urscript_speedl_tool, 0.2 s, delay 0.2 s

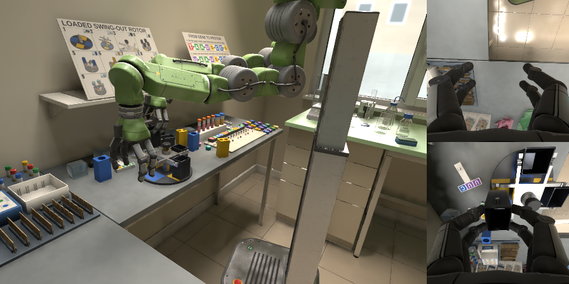R -228 352 1042, -10 98 -14, 82 0 -57, 40, tips 19 -27 146, 18 28 146, -18 28 146, -18 -28 146. L -197 341 656, 0 100 0, 82 0 -57, 87, tips 18 52 147, 18 -51 146, -18 -51 147, -18 51 147. Base. Camera 527, 2 35 94, 100 -7 0

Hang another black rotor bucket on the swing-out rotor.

speedl(in_tool([0.004, 0.000, 0.024, 0.00, 0.00, 0.00]), a=5) # right
rq_move(205) # right
set_thumb([0.000, 0.000, 0.000]) # right
set_index([0.000, 0.000, 0.000]) # right
set_middle([0.000, 0.000, 0.000]) # right
set_ring([0.000, 0.000, 0.000]) # right
speedl(in_tool([0.000, 0.000, 0.000, 0.00, 0.00, 0.00]), a=5) # left
rq_move(78) # left
set_thumb([0.000, 0.000, 0.000]) # left
set_index([0.000, 0.000, 0.000]) # left
set_middle([0.000, 0.000, 0.000]) # left
set_ring([0.000, 0.000, 0.000]) # left
set_base([0.000, 0.000, 0.00])
